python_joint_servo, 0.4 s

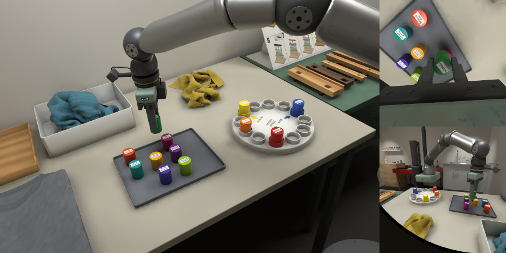R joints 43 59 -10 53 9 69 -21, 508 -513 882, -1 -1 -100, -50 -86 1, 33. Torso joints 482. Base. Camera 715 156 1361, -34 -73 -60, -87 48 -9
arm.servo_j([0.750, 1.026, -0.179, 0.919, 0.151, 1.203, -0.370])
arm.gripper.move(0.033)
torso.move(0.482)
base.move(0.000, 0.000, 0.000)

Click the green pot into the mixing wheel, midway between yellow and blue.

arm.servo_j([0.812, 0.814, -0.214, 1.310, 0.167, 1.032, -0.518])
arm.gripper.move(0.024)
